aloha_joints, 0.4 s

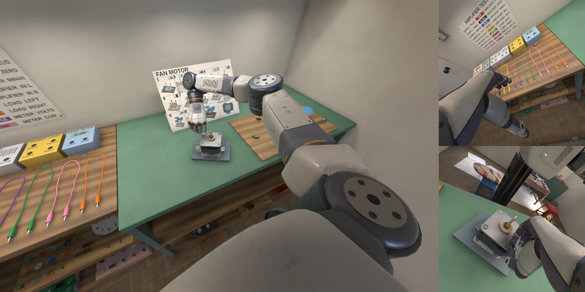R joints 91 33 -103 51 129 -111 -128, 554 -283 81, -11 0 -99, -85 51 9, 0, tips 17 34 106, 19 56 108, 6 44 74, -10 40 66, -21 39 59. L joints 92 96 -53 126 94 -90 31, 380 401 304, 0 0 -100, -100 0 0, 96, tips 15 12 123, 21 -106 124, 4 -106 125, -13 -107 122, -28 -104 102. Torso joints 617. Base. Camera 114 -47 528, 55 -40 -73, -59 -81 0
[1.599, 1.678, -0.918, 2.205, 1.643, -1.565, 0.548, 1.00, 0.015, 0.012, 0.123, 0.021, -0.106, 0.124, 0.004, -0.106, 0.125, -0.013, -0.107, 0.122, -0.028, -0.104, 0.102, 1.582, 0.582, -1.806, 0.889, 2.246, -1.934, -2.237, 0.00, 0.017, 0.034, 0.106, 0.019, 0.056, 0.108, 0.006, 0.044, 0.074, -0.010, 0.040, 0.066, -0.021, 0.039, 0.059, 0.617, 0.000, 0.000, 0.000]

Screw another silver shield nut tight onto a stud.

[1.596, 1.683, -0.923, 2.210, 1.641, -1.556, 0.549, 1.00, 0.015, 0.012, 0.123, 0.021, -0.106, 0.124, 0.004, -0.106, 0.125, -0.013, -0.107, 0.122, -0.028, -0.104, 0.102, 1.594, 0.816, -1.777, 1.146, 2.340, -1.521, -1.610, 0.00, 0.019, 0.043, 0.102, 0.021, 0.048, 0.103, 0.006, 0.044, 0.069, -0.010, 0.040, 0.061, -0.020, 0.040, 0.055, 0.619, 0.000, 0.000, 0.000]
